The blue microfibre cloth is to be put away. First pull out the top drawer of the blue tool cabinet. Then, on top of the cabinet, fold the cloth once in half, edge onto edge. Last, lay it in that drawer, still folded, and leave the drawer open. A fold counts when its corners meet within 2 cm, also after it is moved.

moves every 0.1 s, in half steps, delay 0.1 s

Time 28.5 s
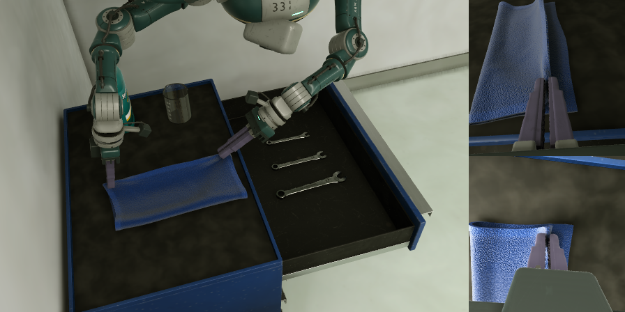C547 R411723440480598494472500596003e421650497 L478722460420556477473500596004e564682514

R494532522500500500540 L494532520500500500540
R496520514500500500540 L496520514500500500540
R498506504500500500540 L498508506500500500540
R500500498500500500540 L500500500500500500540
R500500500500500500540 L500500500500500500535
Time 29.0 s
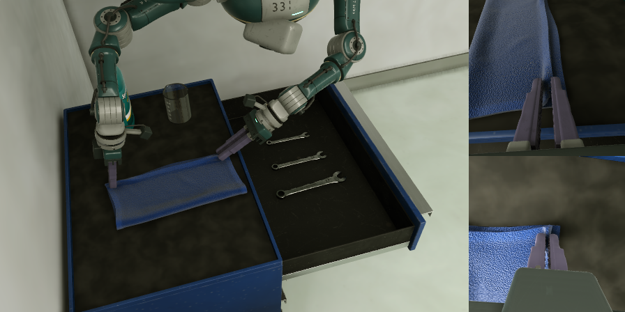C547 R409729445480598495472500596003e420651500 L477728465420556477473500596015e563685517

R500500500500500500537
hold
hold
hold
hold
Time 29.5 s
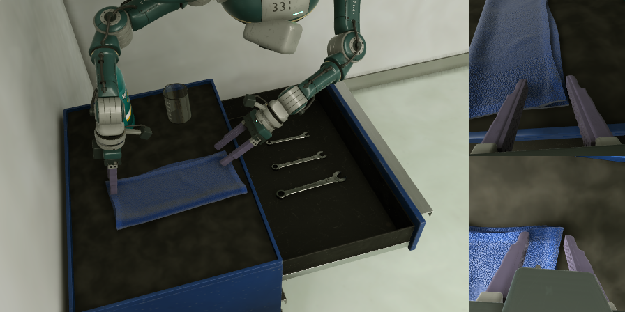C547 R409729444480598495473500596049e420651500 L477728465420556477473500596050e563685517

R500500502500500500510 L500498502500500500510
R496494512 L498494512
R492486522 L499488524
R494476518 L509478524
R498470508 L520470516
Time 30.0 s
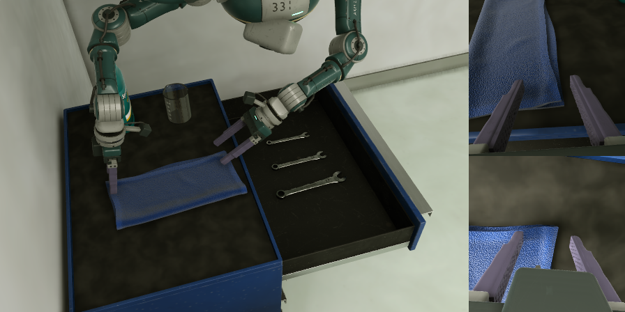C547 R409728447479598494472500596060e418650502 L477726467420556477473500596060e565686518

R500478502 L518478506
L506490502
hold
hold
R502512494494500498481 L490512496494500498482
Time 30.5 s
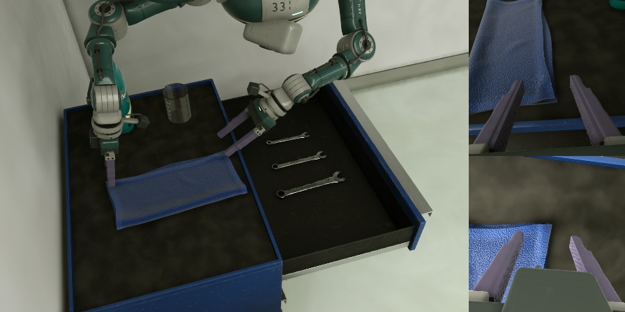C547 R408724448480598494473500596060e416649504 L479722469420556477473500596060e570686519

R502524490490500496500 L482524492490500496500
R502528494490500496500 L482530494490500496500
R502528496 L490528494494500498500
R500528498 L496528498
R500526498498500500500 L500526498
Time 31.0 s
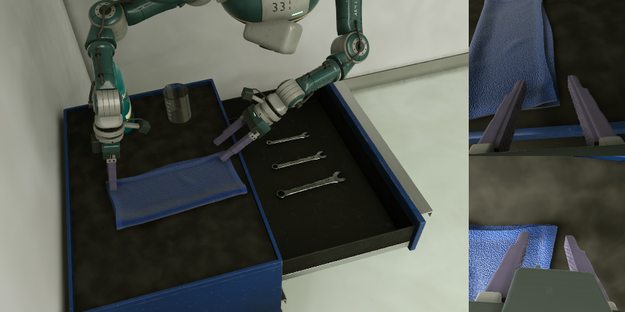C547 R409729446482598489473506596042e416650505 L476727468421556474473506596049e566687519

R502516500 L500516500
hold
hold
R500504502502500500460 L502504502500500500460
L502504502500500500460
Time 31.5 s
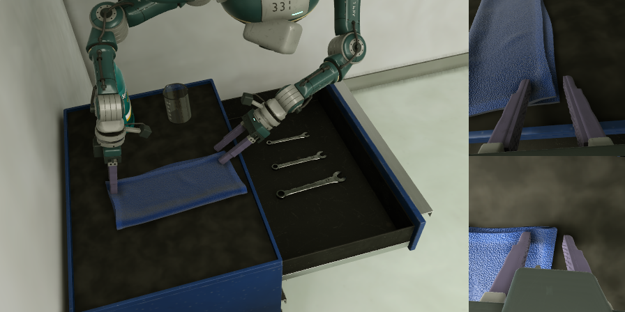C547 R409732446482597487473507596041e416651504 L476731467421555473473507596042e564688520

L502502502502500498460
L502502502502500498500
L500504504502500500490
L500504504502500500490
R500506506 L500504504502500498491
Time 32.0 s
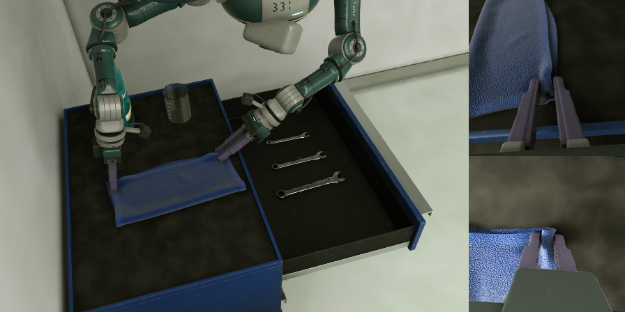C547 R409731446482597487473508596013e417651504 L476730467421555473473507596013e564688520

L502506504502500498493
L502504504502500500492
hold
hold
hold
hold
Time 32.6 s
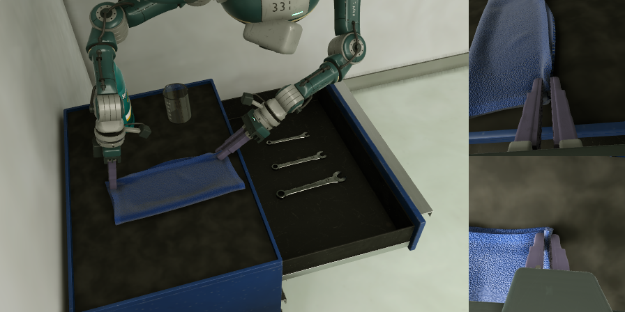C547 R409731446482598487473507596006e417651504 L476730467421555473473507596009e564688520

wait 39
R506484498502498500500 L508484496
R514458490 L516462488e518482482
R520434478502498502500 L522438478502500498500e525472473
R523422473502498502500 L525428471e527468473
R537418473500498500500 L537422469500500496500e531464473
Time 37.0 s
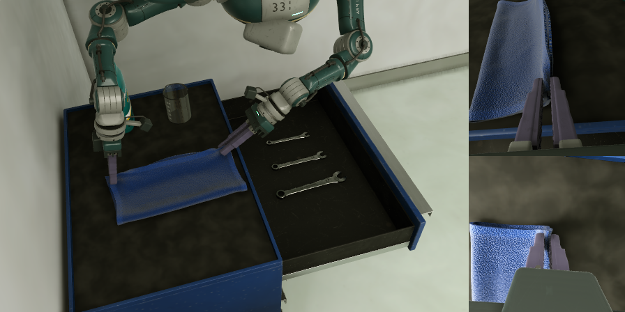C547 R412722443481598488472506596006e417649504 L479721464421556474473506596009e567685517

R551422473496498500500 L553426469498498492500e539460475
R569430472492500498500 L569430470496498486500
R581436472490502498500 L581436470494498482500
R587442474488502498500 L589442470494498480500
R591446474488500498500e523484469 L593446470494498480500
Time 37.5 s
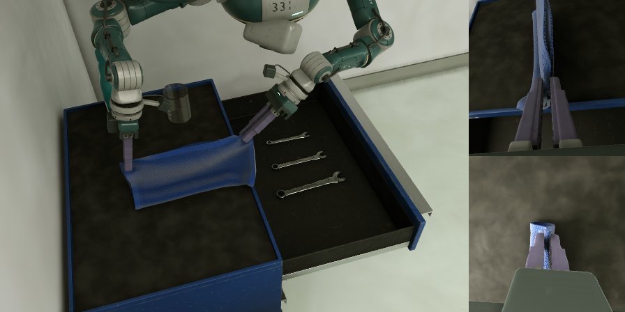C547 R430701435482597481472513595006e420645498 L498702455430564470472514595009e581672511

R597454472488500496500 L597454468492498480500
R601464472488502496500 L601466468492498478500
R605476472486502496500 L605476468492496478500
R607484472486502496500 L607484470492496478500
R607496472486500496500 L607494470492496480500
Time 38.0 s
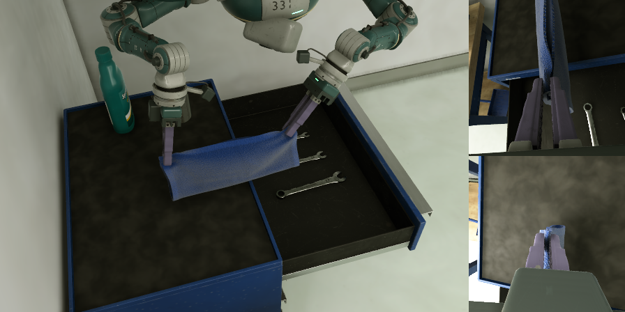C547 R457693428484594471474524593006e431643487 L525693447443574463473526593009e592662512

R607502472488500498500 L607502472494494480500
R607506474488502498500 L609506472494494480500
R609506474486502496500 L609506470494494480500
R609506474486500496500 L609508470492494480500
R607506474488500498500e583492474 L609506470492494480500
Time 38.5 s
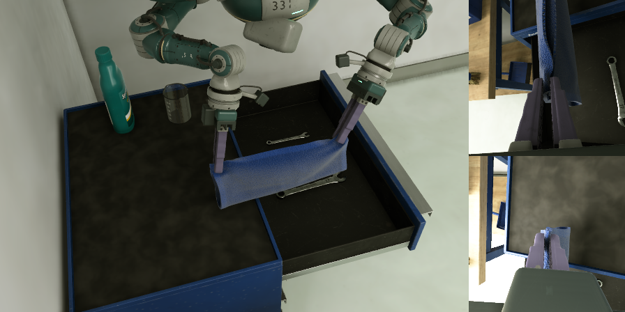C547 R482694421485591462475534591006e446645479 L550694440457579457474535590009e599659515

R607510472488502498500e592490482 L609508470492494478500e522482512
R605512470486502496500 L605512470492494478500
R597532470484500496500 L597532470490492478500
R583554468482500496500 L583556468489490476500
R553580469480500494500 L557580469487490476500
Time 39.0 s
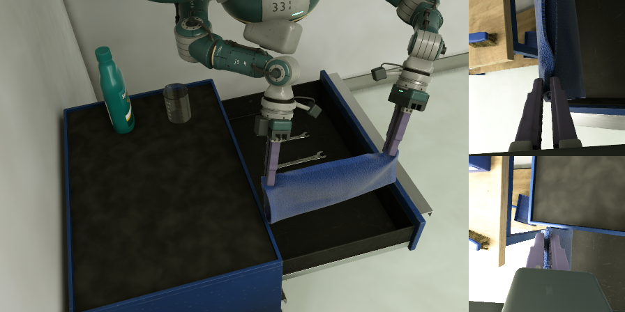C547 R511700413486586451477545586006e474647475 L578701431477582447477548585009e603658517

R527596471480500494500 L531596471488490478500
R510606480484500494500 L512606482488490480500
R502608486486500496500 L504606488490490482500
R498606496 L498604498494490484500
R494604508 L494602508500490486500
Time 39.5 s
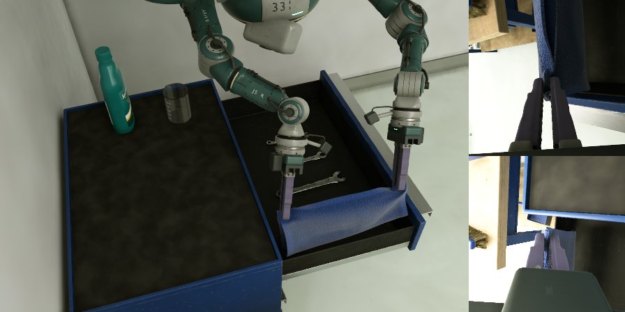C547 R515723409489580441479556580006e480660478 L583724427493579439479558578009e598667517

R489600526500500502500e515544524 L491598526506488488500
R483594544506500504500 L487590544514488488500
R479580562514502508500 L481580562520490488500e484524508
R476572575520504512500 L480572574526490489500
R476566581524504513500 L480566582530490489500
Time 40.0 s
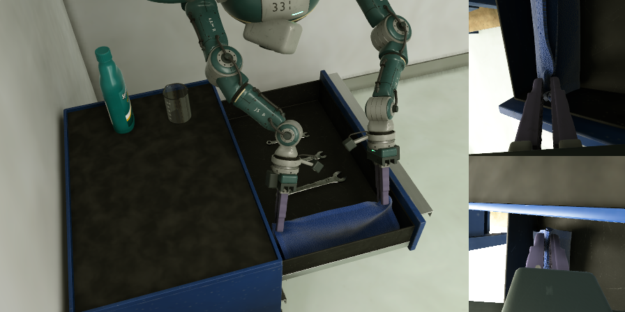C547 R512747419485583446477551583006e484671484 L580747437508585448478552582009e591677518

R476562579526502511500 L478562581532490491500
R478552571526500509500 L480554570530492493500
R481544562524500507500 L483546562528494495500
R485532548520500506500 L489532548522498498500
R489526536514502504500 L491526538514500500500
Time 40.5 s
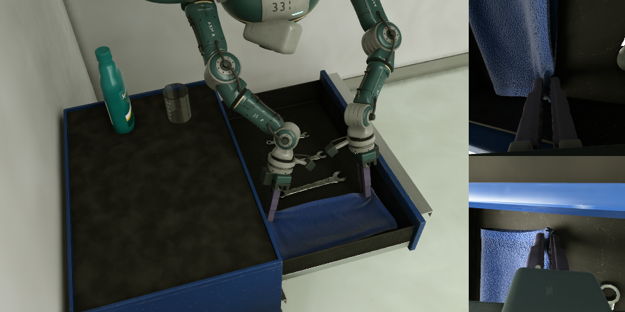C547 R507761437478591464475530592006e483677487 L575761455516594471475532591009e586681519

R492514520 L494514520508500500500
R498506508502500502500
hold
L502500500
hold
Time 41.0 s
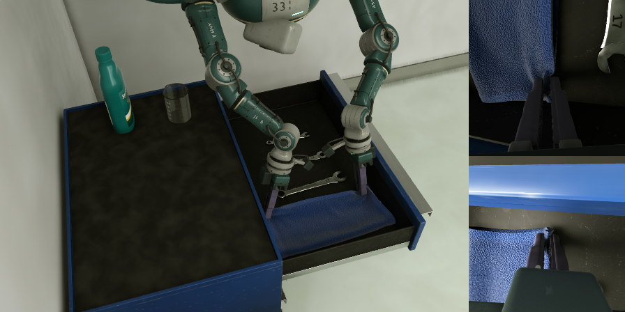C547 R506764441476592468475526593005e483679488 L574764459516596476475528593009e584683520

R500498500500500500540 L502500500500500500540
R500500500502500500540 L502500500500500500540
R498500500502500500540 L500500500500500500540
R498500500500500500540 L500500500500500500540
R500500500500500500535 L500500500500500500537
hold
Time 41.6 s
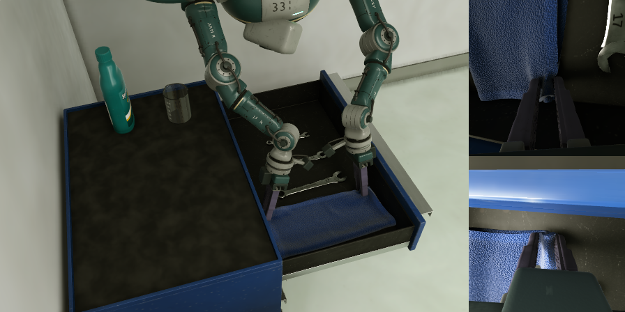C547 R506763441477592469475526593024e483679488 L574764459516596476475528593022e584683520

hold
hold
hold
hold
R498498506 L498498506
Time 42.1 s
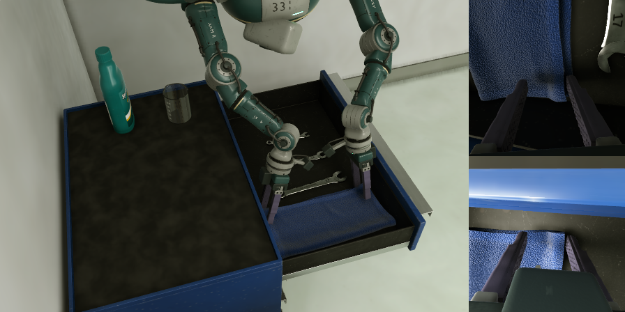C547 R506763441476592469475525593050e483679488 L574764459516596476475528593050e585683520

R496494518 L494496518
R496480522e468486483 L495482524e530494511
R504458518 L494460516
R510432514500500500530 L498432510500500500530
R512412516 L496412510
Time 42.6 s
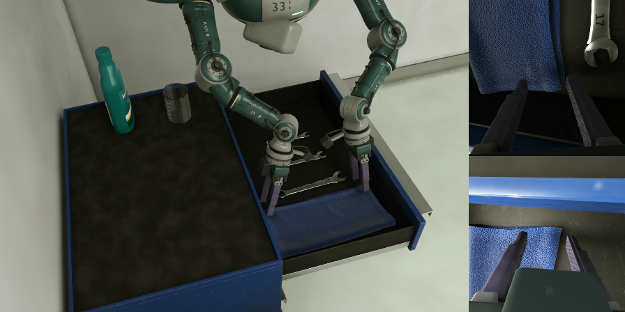C547 R506755445477592468475526593050e475674484 L573756463516596475475528593050e592680522

R510400520 L496400516
R506396522e475450475 L494394518e538462499
R505396524 L494396522e534460497
R503398524 L494398522e526462495
R502414522 L496414520e516470494
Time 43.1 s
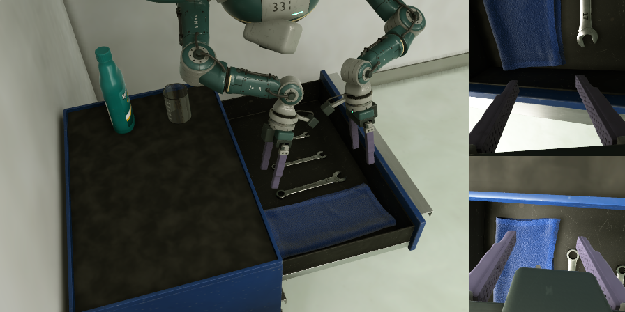C547 R508729451477592468475526593080e468663478 L571729468515596475475528593080e601671523

R500434516 L496434514e510476494
R500460510 L498462508
L498484504
hold
R502500500
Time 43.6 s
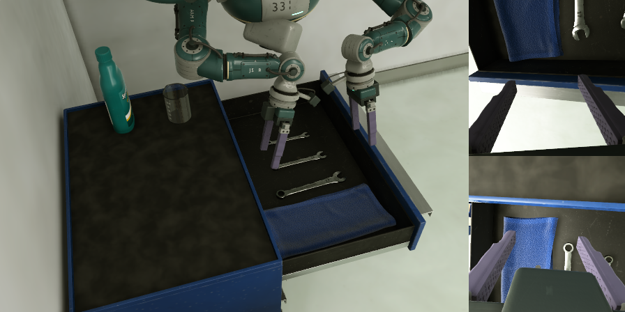C547 R508720453477592468475526593080e467658477 L571720470516596476475528593080e603668522

L500500498
hold
hold
hold
hold
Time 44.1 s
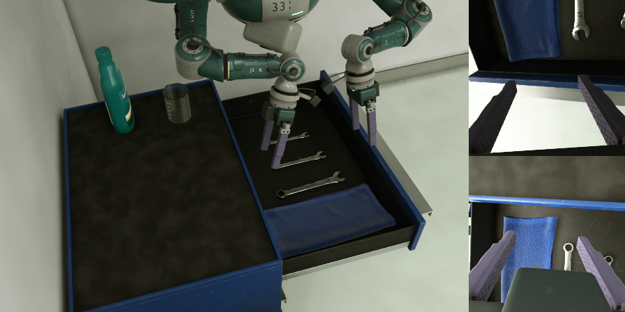C547 R509720453477592469475526593080e468658477 L571720470516596476475528593080e603668522

hold
hold
hold
hold
hold
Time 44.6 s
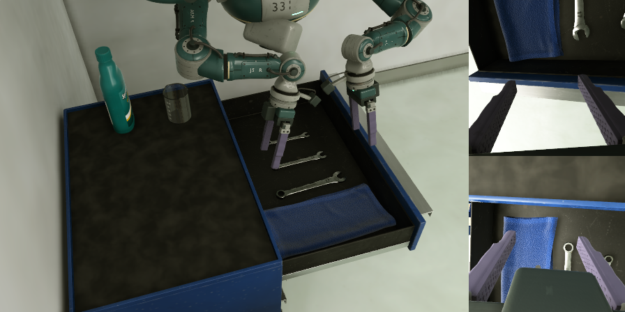C547 R509720453477592469475526593080e468658477 L571720470516596476475528593080e603668522

done
